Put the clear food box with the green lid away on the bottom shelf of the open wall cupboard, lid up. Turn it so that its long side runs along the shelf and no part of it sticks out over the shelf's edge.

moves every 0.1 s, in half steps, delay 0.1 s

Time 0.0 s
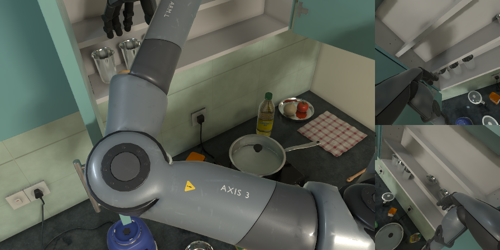C543 R577569468500600499426501567096t517487622i529606624m506607625r482607621e670559417 L471579406500600500574500432096t517513622i529394623m506393625r482393621e478575309

hold
Lt500501499i500498499
Lt500508497i501491496m500495498r500498499
L500500500t500515492i502484491m500490494r499492495
Lt500519489i502479486m500482488r498485490
Lt500516488i502483487m500482486r498483488
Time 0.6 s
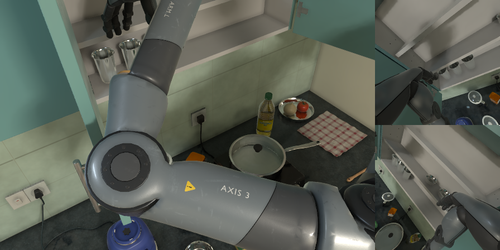C543 R577569468500600499426501567096t517487622i529606624m506607625r482607621e670559417 L471579406500600500574500432096t517521619i530387621m506388622r482390619e478575309

hold
Lt500505495i501496494m500493494r499492494
Lr499494495
hold
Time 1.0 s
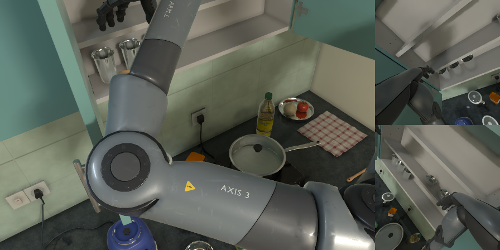C543 R577569468500600499426501567096t517487622i529606624m506607625r482607621e670559417 L471579406500600500574500432096t517536607i532371608m506370608r480373607e478575309

R501504498e500504500 L500504500r500498498
R501516498e500516500 L500516500e500518500
R500532500e501530498 L500534500e500532500
R499546502e502536494 L500546500e500542497
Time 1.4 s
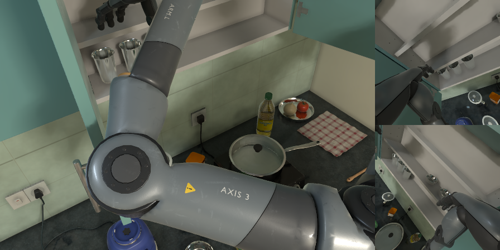C543 R578572468500600499426501567096t517487622i529606624m506607625r482607621e670562417 L471582406500600500574500432096t517537606i532371606m506369607r479369604e478579309

R500552500e503538492 L500552500e500546497
R500546500e502540497 L500546500e498546499
R500536500e500540500 L498538499e500540500
R501538498e500540500 L501538498e500540500
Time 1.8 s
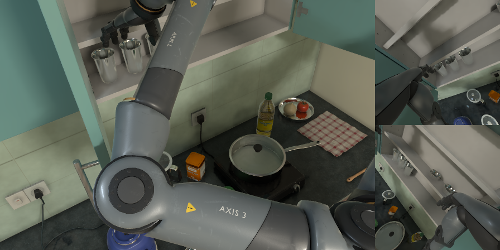C543 R577583468500600499426501567096t517487622i529606624m506607625r482607621e671571416 L471593406500600500574500432096t517537606i532371606m506369607r479369604e478589309

R501538498e500542500 L501538498e500540500
R500536500e498544503 L500536500e502538501
R500528500e495546511 L500526500e502532504
R500514500e496528509 L500512500
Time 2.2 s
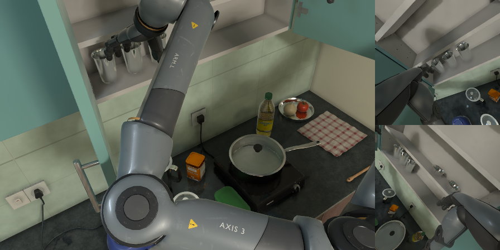C543 R577590468500600499426501567096t517487622i529606624m506607625r482607621e670578416 L471600406500600500574500432096t517537606i532371606m506369607r479369604e478596309

R500502500 L500502500
hold
hold
hold
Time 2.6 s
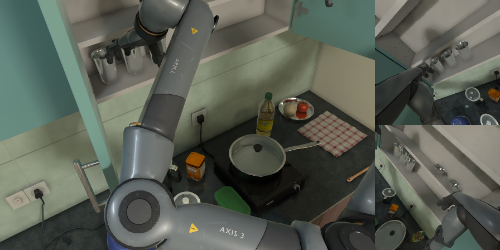C543 R577592468500600499426501567096t517487622i529606624m506607625r482607621e670582417 L471602406500600500574500432096t517537606i532371606m506369607r479369604e478598309

L507518500502506501500t500498501i500502502m500502502r500503502
L517536500502512501500t500494506i499507507m500508507r501508507
L526556499503518502500t500489509i499511510m500512510r501512510
L533570499506524502500t500489508i499511509m500512509r501512509
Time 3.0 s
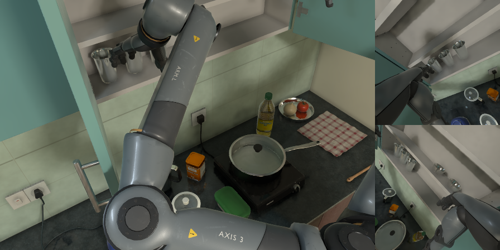C543 R577592468500600499426501567096t517487622i529606624m506607625r482607621e670582417 L473606406499600501570501429096t517535608i531373609m506372610r480372607e477600307

L540584499506530499500t500488507i499512508m500511508r501511508
L543594498506534499500t500491504i499507504m500505503r501505503
L543598501506536499500t500497502i500501500m500501500r500504502e495548459
L539598503504536498500i500504502m500502500
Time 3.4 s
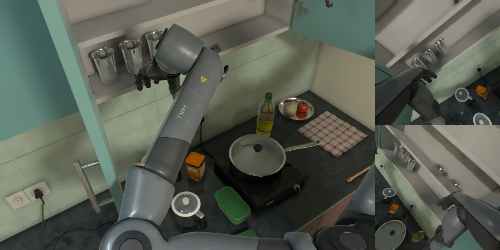C543 R577592468500600499426501567096t517487622i529606624m506607625r482607621e670582417 L482626406499600506550505414096t517519619i530387619m506385620r481386617e475614297

L538594505503536495500t500505497i500501501m500502501r500501501
L535592505502536494500t500500499i500502501m500502502
L535590505502536494500t500499500
L534586504501534496500t500497501
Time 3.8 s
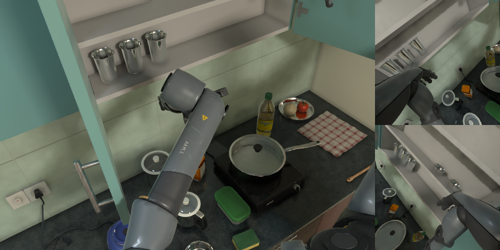C543 R577592468500600499426501567096t517487622i529606624m506607625r482607621e670581417 L490645407503600507528506404096t517522617i530388620m506387621r481387618e475622294

L535584503501536496500t500490504i500506503m500504501
L536584501501536496500t500498501i500499500m500501500
L537582497502536497500t500494502i500501500m500502500
L538580495505536496500t500503499i500497499m500498500
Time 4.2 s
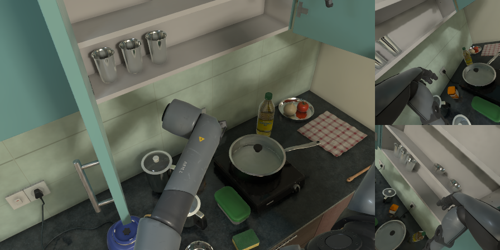C543 R577592468500600499426501567096t517487622i529606624m506607625r482607621e670581417 L499666407509599506497506400096t517515620i529390621m506389622r481387618e477633292

L539580493505536496500t500503499m500498500
L539580491504536498500e507526500
L540580489504536498500e508524503
L540578489506536499500
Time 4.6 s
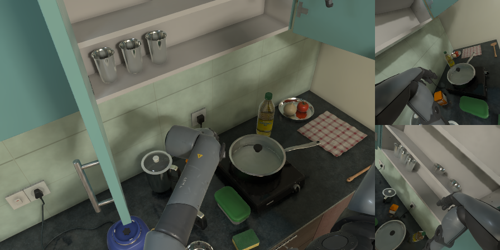C543 R577592468500600499426501567096t517487622i529606624m506607625r482607621e670582417 L507681406512599506473510404096t517517619i530388621m506388622r481387618e478638291

L540578489507536500500
L540578489508536499500
L538580488507536497500
L537578489507534500500
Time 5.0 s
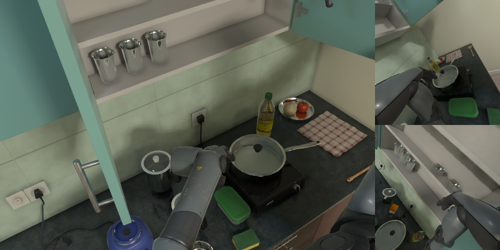C543 R577592468500600499426501567096t517487622i529606624m506607625r482607621e670581417 L517701403516598508445515418096t517518619i530388621m506387622r481387618e482647294

L536580491509534501500
L532580493510534500500
L527578497510532500500
L519570501510530500500
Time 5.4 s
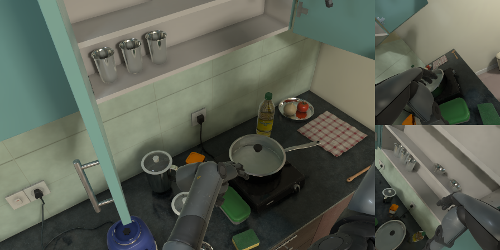C543 R577592468500600499426501567096t517487622i529606624m506607625r482607621e670581417 L524717402518598510428520434096t517518619i530388621m506387622r481387618e486654297

L512556504507522500500
L505542506504514501500
L502522504502508501500
L502506501
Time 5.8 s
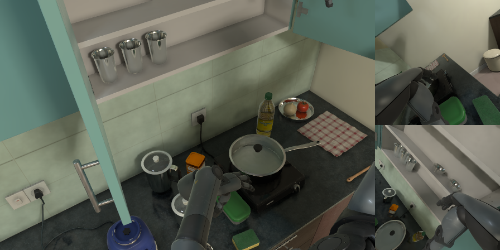C543 R577592468500600499426501567096t517487622i529606624m506607625r482607621e670581417 L527730403520597512418523448096t517518619i530388621m506387622r481387618e491660303

hold
hold
L498512506
L500526514
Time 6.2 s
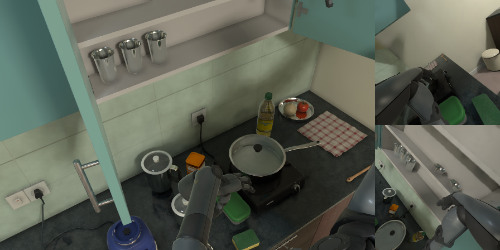C543 R577592468500600499426501567096t517487622i529606623m506607625r482607621e670581417 L527731403520597512417523449096t517518619i530388621m506387622r481387618e492661305

L503540524503502500500
L504550530e525516545
L504556530
L502554528
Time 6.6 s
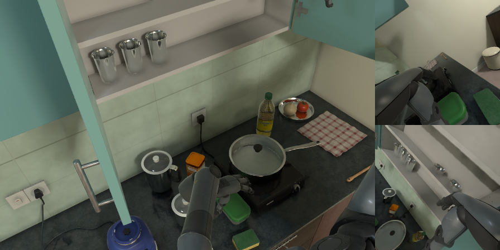C543 R577592468500600499426501567096t517487622i529606624m506607625r482607621e670582417 L527739408521597512417524450096t517518619i530388621m506387622r481387618e495664311

L502544521
L501532513
L500516507
L500504503
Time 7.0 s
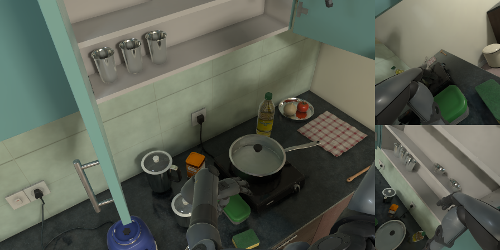C543 R578592468500600499426501567096t517487622i529606624m506607625r482607621e670582417 L528749412521597513417524450096t517518619i530388621m506387622r481387618e502667319

hold
hold
L501510506499500502500t500502499i500499499m500499499r500499499
L503522510
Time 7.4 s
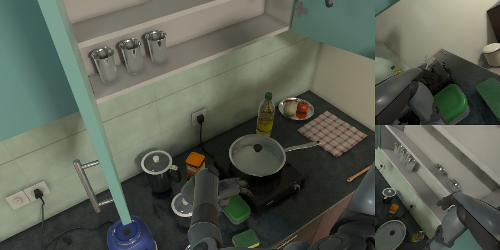C543 R577592468500600499426501567096t517487622i529606624m506607625r482607621e670582417 L528750413520597512417523450096t517518619i530388620m506387622r481387618e504667321

L505530511
L503536507
L502538504
L502538501
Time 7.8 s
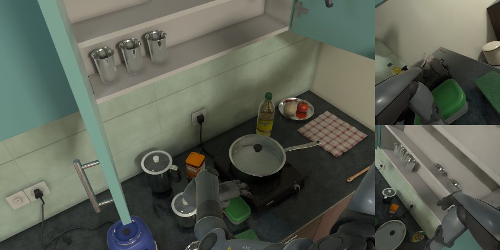C543 R577592468500600499426501567096t517487622i529606624m506607625r482607621e670582417 L528757415520597512416523450096t517520618i530387620m506386621r481387617e508668326

L500532500
L500524497499500502500t500497502i500502502m500503502r500502501
L495520494t500492504i499508504m500510504r501508504
L493516493t500488505i499513505m500514505r501511504
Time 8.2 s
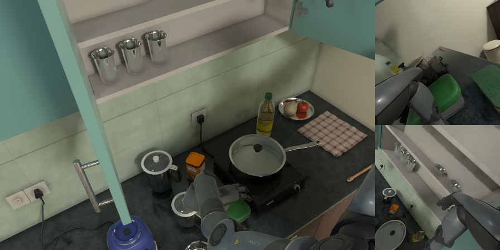C543 R577591468500600500426500567096t517487622i529606624m506607625r482607621e670581417 L528761415521597514417525451096t517518619i530388621m506382619r481388618e515668332

L493514493t500489504i499513503r501510502
Lt500490502m500516505r501510501
L495514494i500500501r501512500
Lr501512500
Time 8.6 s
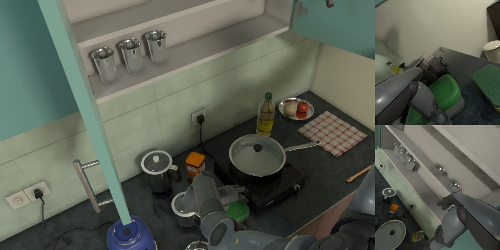C543 R578592468500600499426500567096t517487622i529606624m506607625r482607621e670582417 L528762415522597514417526451096t517504624i528401625m506381620r483404621e515668332

Lt500501500i500499500m500517505r500499500
L495514494494502505500i500499500r500497500
Lt500493501i500501500m500506501r499491500
L495514494t501478502i500507502m500509502
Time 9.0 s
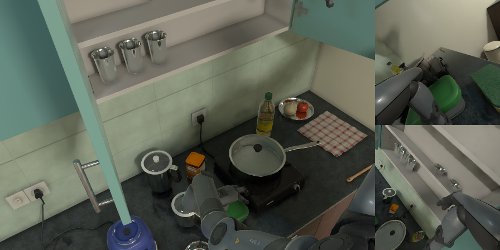C543 R578592468500600499426500567096t517487622i529606624m506607625r482607621e670582417 L528762415522596514417526451096t517506623i529399625m506382620r483404621e515668333

Lt501467500i499515503m500514503
Lt502467499i499519503m500517504r500501500
Li498523503m500520504r500505501
Lt503474498i498526503m500522506
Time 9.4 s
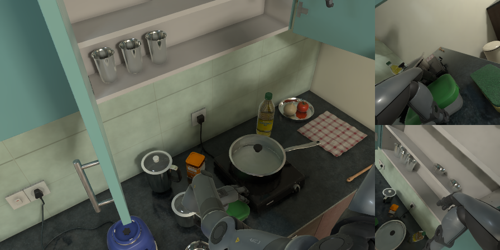C543 R578592468500600499426501567096t517487622i529606624m506607625r482607621e670582417 L528762415522597514417526451087t516492624i529397624m506381619r482398621e515668333

hold
Lr500505501
hold
hold
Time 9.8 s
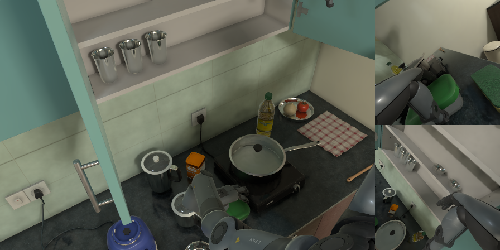C543 R578592468500600499426501567096t517487622i529606624m506607625r482607621e670582417 L528762415523596514417527451085t516493624i528400625m506383620r483400621e515668333

Lt504475497i498523502
hold
hold
hold
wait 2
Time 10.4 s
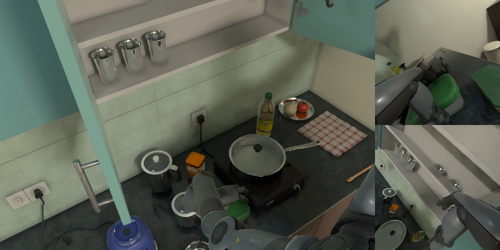C543 R578592468500600499426501567096t517487622i529606624m506607625r482607621e670582417 L528762415523596514417527451084t517493624i528402625m506383620r483401622e515668333

hold
hold
hold
hold
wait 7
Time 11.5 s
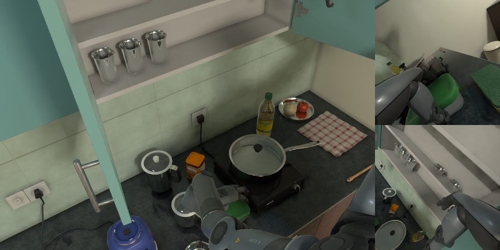C543 R578592468500600499426501567096t517487622i529606624m506607625r482607621e670582417 L528762415523596514417527451084t517493623i528402625m506383620r483400622e515668333

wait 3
L495514494t503476499i499520503m500517504r499503500
L498504496t502488500i499510502m500509503r500501500
L501496498t500500499i500501500m500499500r500500501
L503498500t500501500i500501500m500498499r500499500
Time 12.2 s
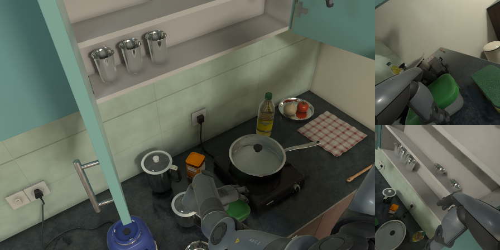C543 R578592468500600499426501567096t517487622i529606624m506607625r482607621e670582417 L528761415522597513417525451085t517494624i528400625m506384621r483400621e514669331

Lt500501500i500500501m500496498r500498500
Lt500501500m500496497r500497500
L502498501499500502500i500500501r500499500
Lm500496498r500502500
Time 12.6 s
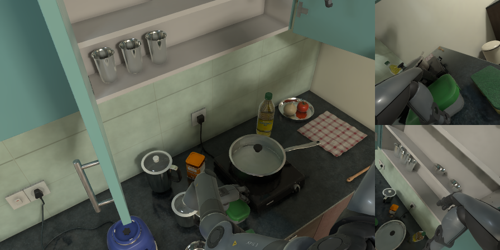C543 R577592468500600499426501567096t517487622i529606624m506607625r482607621e670582417 L528761415520597512416523450091t517497623i529397625m506382619r482398622e513669331

R500500500 L502502501r500504500
L502506501m500495498r500504500
L503510500
L504512501
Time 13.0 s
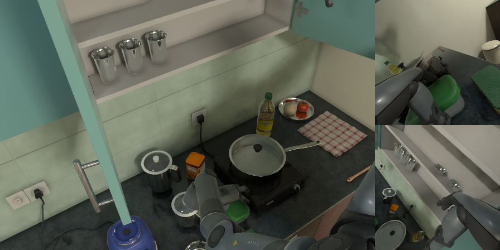C543 R577592468500600499426501567096t517487622i529606624m506607625r482607621e670582417 L528761415520597512416523450092t517498623i529398625m506381618r483401622e514669331

L504512501t500496501i500499500m500503502r500501499
L504512501m500510506r501506499
L502512501m500513507r500500499
L500512500t500497500m500513506r500499500
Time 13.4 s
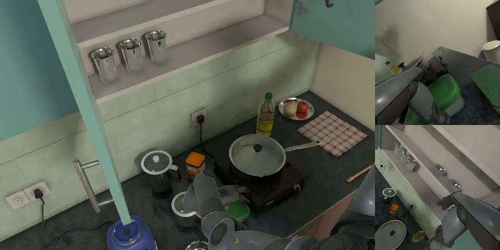C543 R577591468500600500426501567096t517487622i529606624m506607625r482607621e670582417 L528762415521597513417525451092t517497624i529396624m506381618r483403621e515668333

Lt500497500m500515505
Lm500516504
hold
hold
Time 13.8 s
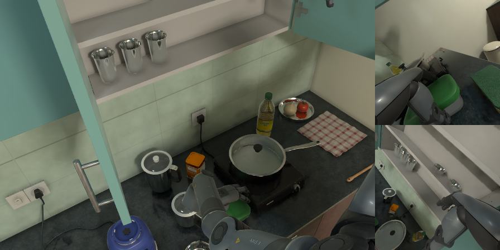C543 R578591468500600500426500567096t517487622i529606624m506607625r482607621e670582417 L529761415523596514417527451090t517496624i529396624m506384621r483401621e516668333

R498502503
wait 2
Lt500483500i500505502m500503501r500497501
Lt501470497i499512503m500507501
Lt502462493i499519504m500512502r500500501
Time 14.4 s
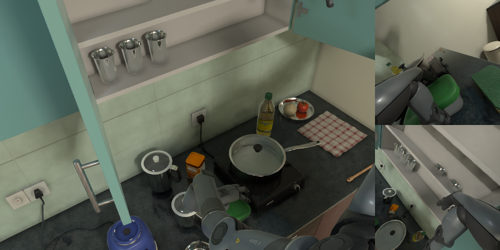C543 R578592468500600499426500567096t517487622i529606624m506607625r482607621e670582417 L528762415522596514417526451087t517492624i529395624m506383620r482398621e516668333

Lt504462492i498524505m500516504r501508501
Li498525505m500515504r501508502
Li498525505
Li498524505r501508502
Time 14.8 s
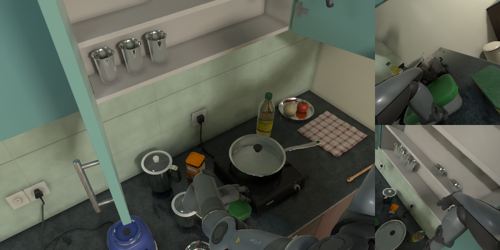C543 R578592468500600499426500567096t517487622i529606624m506607625r482607621e670582417 L529761415522597514417526451084t516489623i529394623m506385620r482396621e516668333

L495514497
L495504497
L492496494e475498480
L489494492
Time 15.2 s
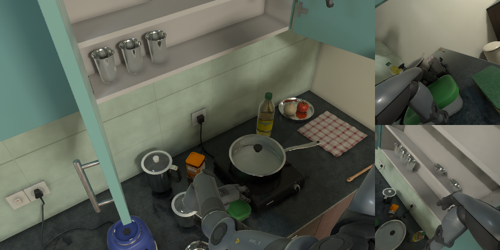C543 R578592468500600499426501567096t517487622i529606624m506607625r482607621e670582417 L529761415522597513417526451083t515492624i529397624m506387621r483398622e515668332

L487494491t506461492m500505501r500504500
L489496492
L489502492
L492506494r500506501
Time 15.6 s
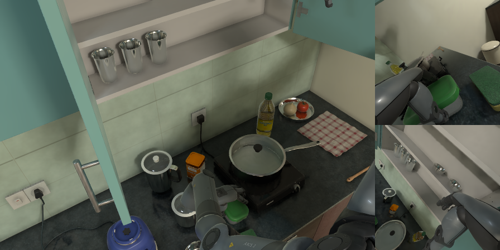C543 R577592468500600499426501567096t517487622i529606624m506607625r482607621e670582417 L526760413520597512416523450078t515491624i529397624m506398623r482398621e511668328

R500500500 L495508497
hold
L498504499
hold
